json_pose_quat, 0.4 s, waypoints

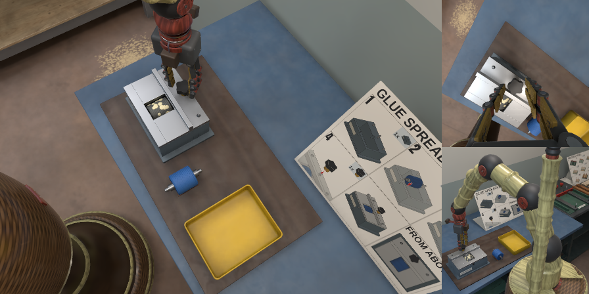R 621 -52 138, 0 0 -100, 37 -93 0, 49. Camera 328 -405 832, 31 22 -92, 66 -75 4
{"arm": {"position": [0.621, -0.052, 0.138], "rotation": [0.002, 0.982, 0.190, 0.001], "gripper": 0.049}}

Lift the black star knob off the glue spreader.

{"arm": {"position": [0.621, -0.052, 0.137], "rotation": [0.002, 0.990, 0.139, 0.001], "gripper": 0.026}}
